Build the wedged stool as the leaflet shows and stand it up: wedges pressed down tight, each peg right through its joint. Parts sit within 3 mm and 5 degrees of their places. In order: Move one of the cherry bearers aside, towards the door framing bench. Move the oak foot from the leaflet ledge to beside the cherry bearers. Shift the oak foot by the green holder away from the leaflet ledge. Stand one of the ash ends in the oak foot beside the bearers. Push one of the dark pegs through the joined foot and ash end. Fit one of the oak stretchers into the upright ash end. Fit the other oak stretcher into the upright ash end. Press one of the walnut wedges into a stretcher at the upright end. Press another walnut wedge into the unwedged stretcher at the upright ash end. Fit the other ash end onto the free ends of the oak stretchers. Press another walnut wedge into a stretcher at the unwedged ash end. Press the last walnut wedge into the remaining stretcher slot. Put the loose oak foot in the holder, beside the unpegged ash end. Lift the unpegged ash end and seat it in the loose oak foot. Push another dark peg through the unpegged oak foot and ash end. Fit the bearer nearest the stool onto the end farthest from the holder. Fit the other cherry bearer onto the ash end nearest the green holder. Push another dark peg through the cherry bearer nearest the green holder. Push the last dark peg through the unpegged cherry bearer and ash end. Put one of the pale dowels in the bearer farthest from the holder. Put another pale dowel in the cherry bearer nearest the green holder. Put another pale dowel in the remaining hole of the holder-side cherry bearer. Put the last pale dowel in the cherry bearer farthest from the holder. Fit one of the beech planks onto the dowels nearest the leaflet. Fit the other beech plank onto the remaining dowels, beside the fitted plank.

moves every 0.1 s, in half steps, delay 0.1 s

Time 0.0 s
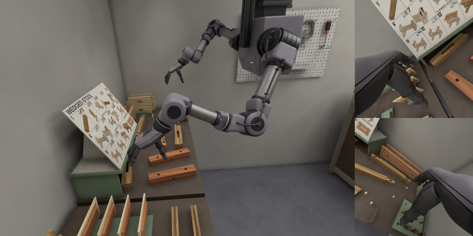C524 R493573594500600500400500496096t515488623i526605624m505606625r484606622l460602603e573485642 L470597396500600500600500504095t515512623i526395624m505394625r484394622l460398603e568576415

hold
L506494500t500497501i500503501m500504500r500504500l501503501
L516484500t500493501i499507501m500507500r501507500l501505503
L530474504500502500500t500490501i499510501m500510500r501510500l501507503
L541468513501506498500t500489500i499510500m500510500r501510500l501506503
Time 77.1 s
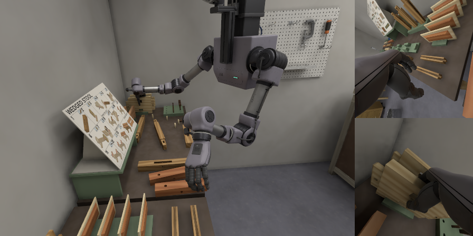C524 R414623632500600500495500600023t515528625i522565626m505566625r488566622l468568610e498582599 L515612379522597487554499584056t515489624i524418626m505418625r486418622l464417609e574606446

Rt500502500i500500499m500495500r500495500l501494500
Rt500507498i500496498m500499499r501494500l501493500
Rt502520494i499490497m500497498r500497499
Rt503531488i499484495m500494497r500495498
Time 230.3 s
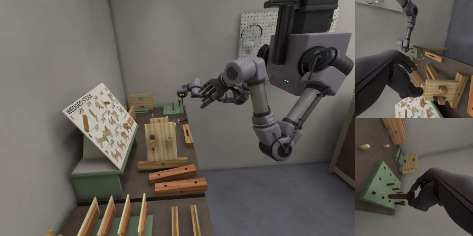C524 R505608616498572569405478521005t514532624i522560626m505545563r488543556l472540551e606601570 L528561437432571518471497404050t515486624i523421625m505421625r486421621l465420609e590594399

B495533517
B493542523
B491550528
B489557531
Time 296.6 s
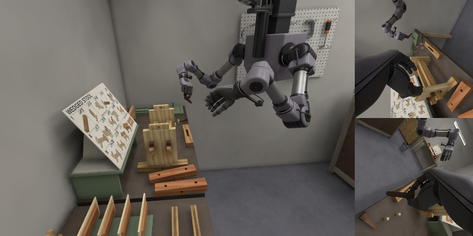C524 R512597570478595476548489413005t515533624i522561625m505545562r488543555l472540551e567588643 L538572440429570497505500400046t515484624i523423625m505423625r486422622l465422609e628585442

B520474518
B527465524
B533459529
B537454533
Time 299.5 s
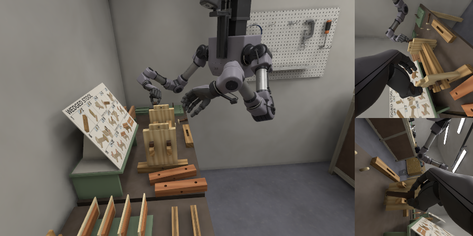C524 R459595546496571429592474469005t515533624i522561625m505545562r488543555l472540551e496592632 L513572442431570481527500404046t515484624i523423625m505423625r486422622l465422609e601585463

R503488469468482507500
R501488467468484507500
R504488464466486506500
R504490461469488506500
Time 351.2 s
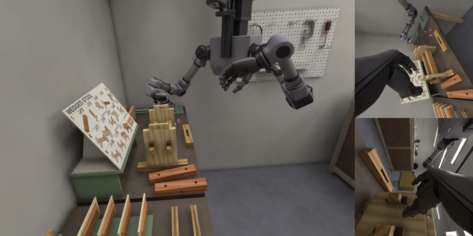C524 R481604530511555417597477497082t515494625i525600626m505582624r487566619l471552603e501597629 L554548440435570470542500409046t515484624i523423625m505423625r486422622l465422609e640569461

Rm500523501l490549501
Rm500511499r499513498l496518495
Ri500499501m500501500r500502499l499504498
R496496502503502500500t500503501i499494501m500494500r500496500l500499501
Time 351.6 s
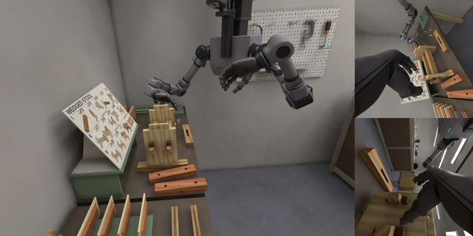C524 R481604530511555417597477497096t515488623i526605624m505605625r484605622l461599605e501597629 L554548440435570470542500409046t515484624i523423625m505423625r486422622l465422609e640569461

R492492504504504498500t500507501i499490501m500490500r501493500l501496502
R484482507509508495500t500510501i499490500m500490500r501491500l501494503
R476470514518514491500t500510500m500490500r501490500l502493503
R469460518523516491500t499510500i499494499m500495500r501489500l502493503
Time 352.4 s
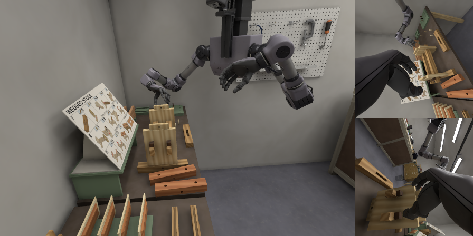C524 R470590537502575433590469469066t515506624i524588626m505588625r486588622l464587610e491587635 L554548440435570470542500409046t515484624i523423625m505423625r486422622l465422609e641569461

R476450519520524488500t500503500i500499500m500499500
R487458513519522487500t500499500
R502470501519522487500
R512484492516518490500
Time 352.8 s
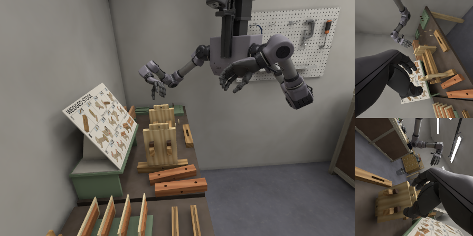C524 R467581540499584446579467448065t515507624i524587626m505587625r486588622l464586610e486581638 L554548440435570470542500409046t515484624i523423625m505423625r486422622l465422609e641569461

R516496490511510493500
R512500492505506497500
hold
hold
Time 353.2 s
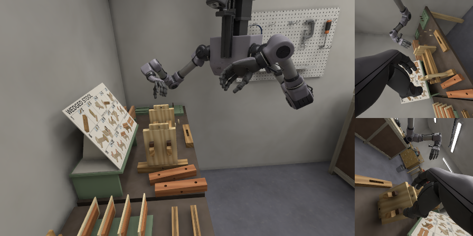C524 R469581539499587450575468442065t515507624i524587626m505587625r486588622l464586610e487583635 L554548440435570470542500409046t515484624i523423625m505423625r486422622l465422609e640569461

hold
B500502499
B501507496
B502515491
B503523486
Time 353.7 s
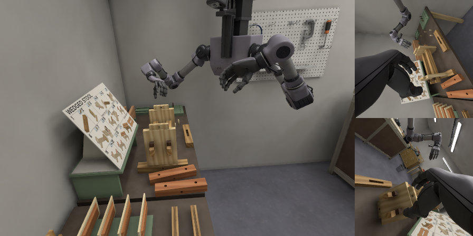C524 R470581539498587450575468442065t515507624i524587626m505587625r486588622l464586610e490583634 L554548439435570470541500409046t515484624i523423625m505423625r486422622l465422609e641569458

B503530482
B504536479
B505543475
B507548471
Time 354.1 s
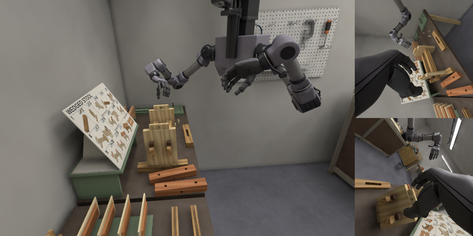C524 R476581535495587450571468437065t515507624i524587626m505587625r486588622l464586610e503583629 L554548431434570474536500407046t515484624i523423625m505423625r486422622l465422609e642569443

B507553468
R500500500 B508558466
B508561464
B509565461
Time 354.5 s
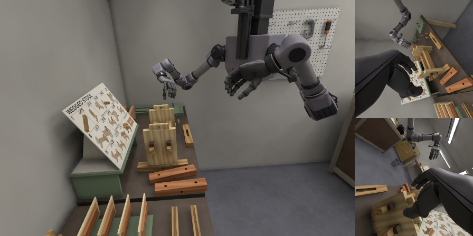C524 R487581528491587451564468431065t515507624i524587626m505587625r486588622l464586610e524583618 L554548416431570481527500404046t515484624i523423625m505423625r486422622l465422609e643569419

B510567459
B510569459
B510570459
B510570458
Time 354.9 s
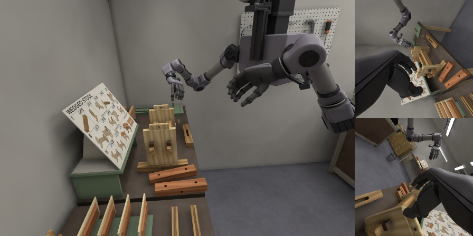C524 R499581517484587452555468423065t515507624i524587626m505587625r486588622l464586610e547583602 L551548398430570490514500401046t515484624i523423625m505423625r486422622l465422609e640569390

B510569458
B510568459
B509565461
B509562463
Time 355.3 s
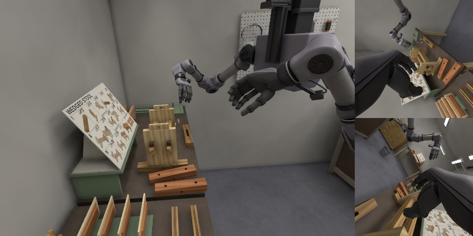C524 R510581505478587455545468417065t515507624i524587626m505587625r486588622l464586610e567583584 L547548380429570499502499400046t515484624i523423625m505423625r486422622l465422609e633569361

B508559465
B507553468
B507549470
B506543474
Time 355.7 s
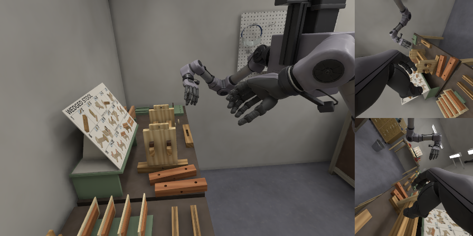C524 R517581494474587457536468412065t515507624i524587626m505587625r486588622l464586610e582583567 L541548366429570506491500400046t515484624i523423625m505423625r486422622l465422609e625569339

B504537478
B503531481
B503524486
B502517490
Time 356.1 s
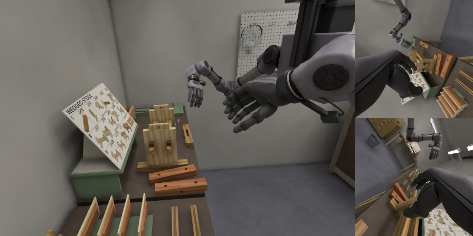C524 R521581487471587459530468410065t515507624i524587626m505587625r486588622l464586610e590583557 L536548358430570511485499401046t515484624i523423625m505423625r486422622l465422609e620569327

B501510494
hold
hold
hold
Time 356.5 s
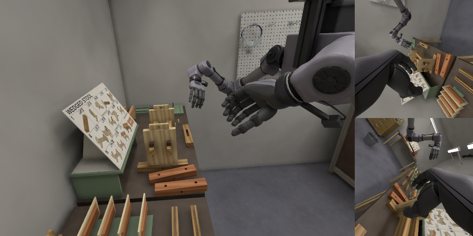C524 R522581485471587460529468410065t515507624i524587626m505587625r486588622l464586610e592583555 L535548356430570512483500401046t515484624i523423625m505423625r486422622l465422609e618569324

hold
hold
R500508503503504497500
R499518504507510495500
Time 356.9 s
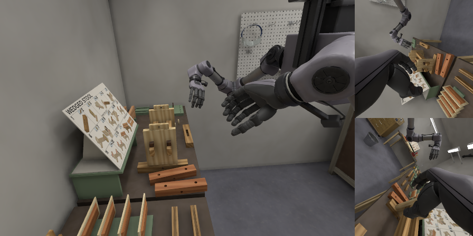C524 R522581486471587460529468410065t515507624i524587626m505587625r486588622l464586610e592583555 L535548356430570512483500401046t515484624i523423625m505423625r486422622l465422609e619569324

R501532508511516493500
R501542511513524490500
R503548515516530487500
R503546518516530487500
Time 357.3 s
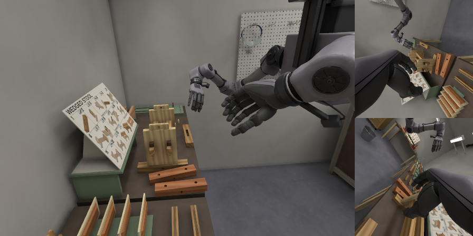C524 R522589488472592472513475404065t515507624i524587626m505587625r486588622l464586610e596588553 L535548356430570512483500401046t515484624i523423625m505423625r486422622l465422609e618569324

R505542519516532490500
R506540521515534492500
R508538522513534490500
R508534522512534492500
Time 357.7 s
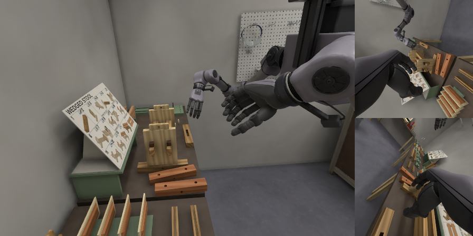C524 R523599493475596489487486402065t515507624i524587626m505587625r486588622l464586610e602593550 L535548356430570512483500401046t515484624i523423625m505423625r486422622l465422609e618569324

R509530523511536493500
R512528523511536493500
R514522524509536495500
R514520524508536496500
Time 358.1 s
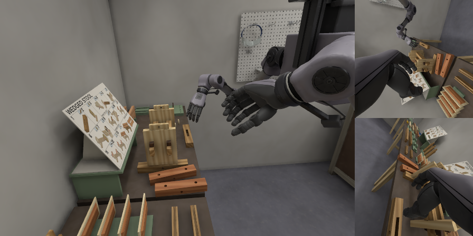C524 R526605499479598503460495409065t515507624i524587626m505587625r486588622l464586610e610597547 L535548356430570512483500401046t515484624i523423625m505423625r486422622l465422609e619569324

R517518527508536499500
R517514527508538499500
R518510528506538500500
R519508527504536501500
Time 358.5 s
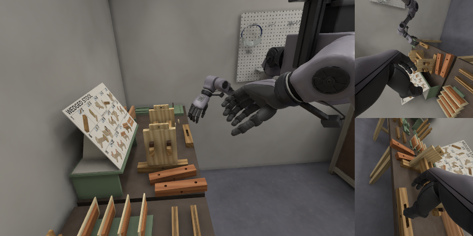C524 R529609505483598514435500424065t515507624i524587626m505587625r486588622l464586610e617601544 L535548356430570512483500401046t515484624i523423625m505423625r486422622l465422609e619569324

R520506529504538501500
R517506527502536501500
R504514524497534500500
R486526520490530497500
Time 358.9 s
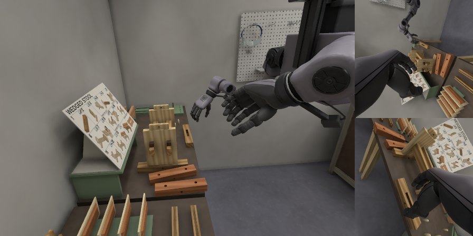C524 R533610512487597519417500445065t515507624i524587626m505587625r486588622l464586610e624603542 L535548356430570512483500401046t515484624i523423625m505423625r486422622l465422609e619569324

R466538516482526493500
R453544516476522491500
R449544517474524491500
R451540521472524493500
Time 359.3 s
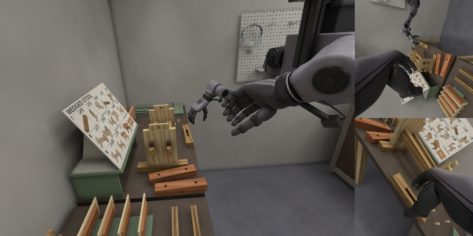C524 R525619515496600506407499463065t515506624i524587626m505587625r486588622l464586610e620601545 L535548356430570512483500401046t515484624i523423625m505423625r486422622l465422609e619569324

R454538524472524493500
R456534528474526494500
R459532531474526494500
R464526530478526495500
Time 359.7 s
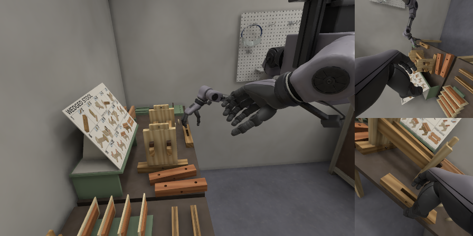C524 R516627520501599486402499482065t515506624i524587626m505587625r486588622l464586610e616598549 L535548356430570512483500401046t515484624i523423625m505423625r486422622l465422609e619569324

R474518525484520497500
R483512514488512498500
hold
R499500502
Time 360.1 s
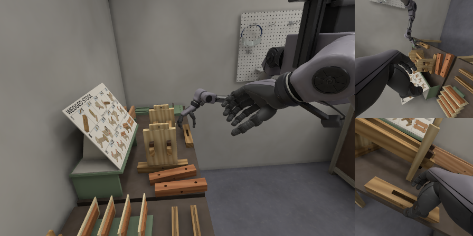C524 R510631524502597474400500494065t515506624i524587626m505587625r486588622l464586610e614597550 L535548356430570512483500401046t515484624i523423625m505423625r486422622l465422609e619569324

hold
hold
R498508499
R500518497
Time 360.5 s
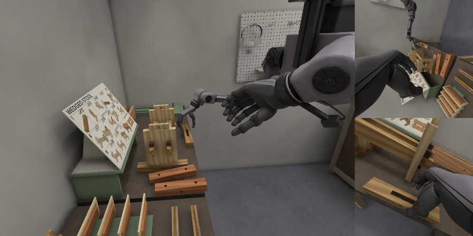C524 R510631524502597474400500494065t515506624i524587626m505587625r486588622l464586610e614597550 L535548356430570512483500401046t515484624i523423625m505423625r486422622l465422609e619569324

R501532493
R501540490
R499538489
R499530492
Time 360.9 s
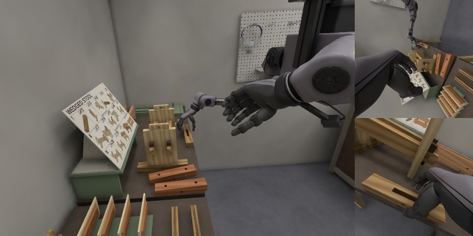C524 R510638522502597474400500494065t515506624i524587626m505587625r486588622l464586610e615600545 L535548356430570512483500401046t515484624i523423625m505423625r486422622l465422609e618569324

R500522494
R500514497
hold
R500502500
